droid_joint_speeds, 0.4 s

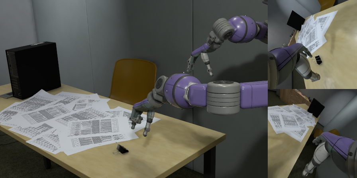R joints 145 8 -85 86 -108 91 -102, 566 84 262, 0 0 -100, 100 0 0, 96, tips 15 -12 123, 21 106 124, 4 106 125, -13 107 122. L joints -29 106 58 97 64 -50 15, 590 453 109, 8 38 -92, -98 20 0, 46, tips 15 -5 124, 16 -88 125, 6 -44 74, -10 -40 66. Torso joints 275. Camera -330 1346 691, 69 -66 -31, -70 -71 -5

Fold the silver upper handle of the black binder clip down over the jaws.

[0.00, 0.00, 0.00, 0.00, 0.00, 0.00, 0.00, 0.00, 0.000, 0.000, 0.000, 0.000, 0.000, 0.000, 0.000, 0.000, 0.000, 0.000, 0.000, 0.000, -0.36, 0.57, -0.13, -0.64, -0.15, 0.42, 0.11, 0.52, 0.000, 0.000, 0.000, 0.000, 0.000, 0.000, 0.000, 0.000, 0.000, 0.000, 0.000, 0.000, 0.000]
